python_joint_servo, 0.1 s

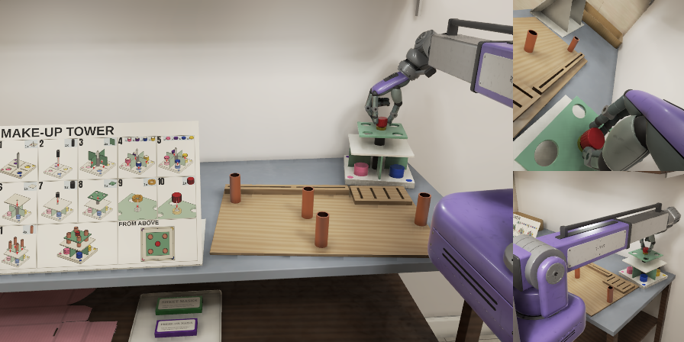R joints 9 88 253 37 -86 -88, 786 -5 173, 0 0 -100, 23 97 0, 23, tips 16 27 122, 24 65 123, 6 65 123, -9 32 78, -18 32 70. Torso joints 695. Base. Camera -376 524 538, 91 -13 -39, -14 -99 -1
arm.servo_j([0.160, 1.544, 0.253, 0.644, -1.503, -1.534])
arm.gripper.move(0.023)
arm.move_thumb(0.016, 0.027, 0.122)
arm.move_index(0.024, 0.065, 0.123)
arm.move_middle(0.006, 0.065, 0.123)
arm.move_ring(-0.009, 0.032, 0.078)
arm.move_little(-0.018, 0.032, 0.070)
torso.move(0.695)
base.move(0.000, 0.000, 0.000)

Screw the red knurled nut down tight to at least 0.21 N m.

arm.servo_j([0.160, 1.544, 0.252, 0.644, -1.500, -1.525])
arm.gripper.move(0.008)
arm.move_thumb(0.016, 0.041, 0.119)
arm.move_index(0.023, 0.058, 0.122)
arm.move_middle(0.006, 0.061, 0.121)
arm.move_ring(-0.009, 0.031, 0.075)
arm.move_little(-0.016, 0.031, 0.066)
